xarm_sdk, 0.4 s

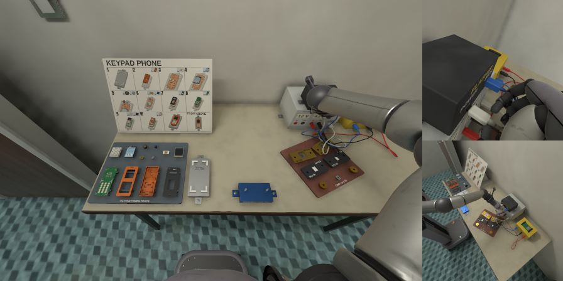R 614 -420 129, 48 -4 -87, -3 -100 3, 11, tips 13 23 90, 14 57 92, 5 37 58, -8 34 52. Base. Camera 126 -2 586, 61 0 -79, 0 -100 0
arm.set_servo_cartesian([614.0, -419.8, 128.6, 178.2, -29.0, -1.1])
arm.set_gripper_position(117)
arm.move_thumb(13.4, 23.2, 90.1)
arm.move_index(14.2, 56.7, 91.8)
arm.move_middle(5.4, 37.2, 58.1)
arm.move_ring(-8.1, 33.7, 52.1)
base.move(0.0, 0.0, 0.0)

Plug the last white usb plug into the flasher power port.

arm.set_servo_cartesian([607.2, -421.0, 128.3, 180.0, -29.8, -3.8])
arm.set_gripper_position(113)
arm.move_thumb(13.6, 22.9, 90.0)
arm.move_index(14.0, 56.5, 91.7)
arm.move_middle(5.4, 36.7, 62.4)
arm.move_ring(-8.2, 33.6, 54.7)
base.move(-0.1, 0.0, 0.0)
